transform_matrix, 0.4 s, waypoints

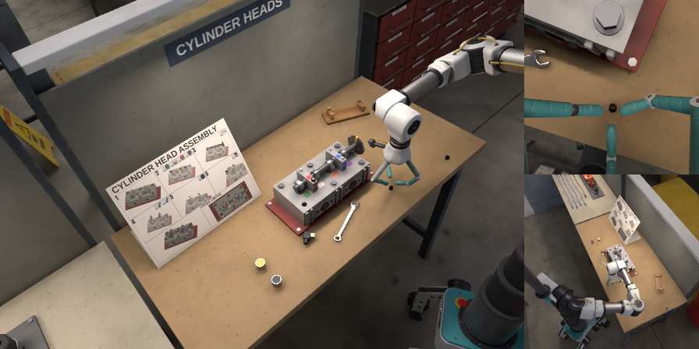R 434 -154 857, 1 0 -100, -61 -79 0, 26, tips 0 -19 167, 17 10 167, -17 9 168. Base. Camera 398 783 1952, 32 -58 -75, -92 -38 -10
matrix: 0.791 -0.612 0.006 0.434 -0.612 -0.791 -0.003 -0.154 0.007 -0.001 -1.000 0.857; gripper: 0.026; thumb: 0.000 -0.019 0.167; index: 0.017 0.010 0.167; middle: -0.017 0.009 0.168
base: 0.000 0.000 0.000

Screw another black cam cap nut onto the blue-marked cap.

matrix: 0.934 -0.358 -0.001 0.430 -0.358 -0.934 0.001 -0.157 -0.002 -0.001 -1.000 0.851; middle: -0.016 0.010 0.167
